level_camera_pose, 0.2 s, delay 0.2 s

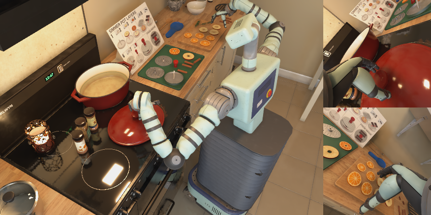R 378 912 1660, 0 100 0, -79 0 62, 81, tips 13 -10 103, 18 89 104, 3 90 105. L -121 1009 946, 0 100 0, 54 0 -84, 62, tips 13 -2 104, 20 -77 106, 5 -76 105. Base. Camera 1996, 0 71 70, 100 -1 0
R594728665500600500421500562081t500500500i500500500m500500500 L470752486500600500554500416062t500500500i500500500m500500500 B500500500

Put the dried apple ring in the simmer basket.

R577738654500600500407500537081 L475733484500600500554500416062t501501501
